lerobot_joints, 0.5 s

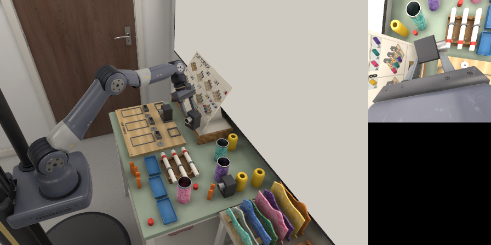R joints -21 59 36 -30 85 91, 691 127 202, 20 -46 -87, -92 -39 0, 50. Torso joints 538. Base. Camera 260 -776 977, 31 70 -65, 93 -37 5
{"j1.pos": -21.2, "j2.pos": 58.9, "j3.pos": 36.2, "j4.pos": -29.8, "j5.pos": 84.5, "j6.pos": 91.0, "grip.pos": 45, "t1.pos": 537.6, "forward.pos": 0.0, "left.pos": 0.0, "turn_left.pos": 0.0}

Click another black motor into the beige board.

{"j1.pos": -28.9, "j2.pos": 68.5, "j3.pos": 26.6, "j4.pos": -26.8, "j5.pos": 97.6, "j6.pos": 114.5, "grip.pos": 36, "t1.pos": 537.7, "forward.pos": 0.0, "left.pos": 0.1, "turn_left.pos": 0.0}
